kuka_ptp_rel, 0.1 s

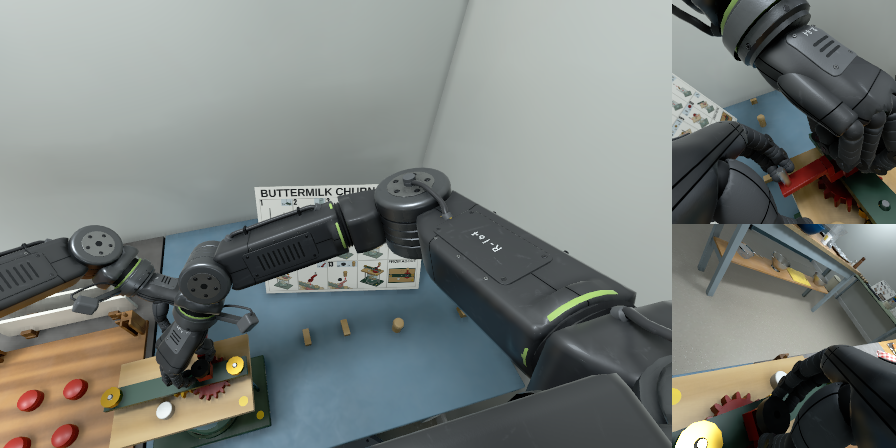R joints 70 1 -102 87 97 -49 -47, 320 171 243, 0 0 -100, -57 82 0, 26, tips 12 20 105, 20 59 105, 5 58 105, -9 33 55, -18 33 50. L joints 72 52 -103 90 128 -64 -62, 388 188 244, -47 1 -88, 1 100 0, 40, tips 12 -13 104, 20 -65 106, 6 -65 105, -8 -33 55, -18 -33 50. Torso joints 926. Base. Camera 128 -15 809, 60 -16 -79, -25 -97 0

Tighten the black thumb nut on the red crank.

R: PTP_REL {A1 0.41, A2 0.32, A3 -0.57, A4 1.01, A5 -1.63, A6 1.43, A7 3.50}
R: GRIP(9.6)
R: SET_thumb({thumb_x 0.6, thumb_y 9.6, thumb_z -2.9})
R: SET_index({index_x -1.0, index_y -4.1, index_z -0.8})
R: SET_ring({ring_x 0.0, ring_y 0.0, ring_z -1.2})
R: SET_little({little_x 0.8, little_y -0.1, little_z -1.2})
L: PTP_REL {A1 -0.01, A2 0.02, A3 0.01, A4 -0.03, A5 0.02, A6 -0.02, A7 -0.05}
L: GRIP(39.9)
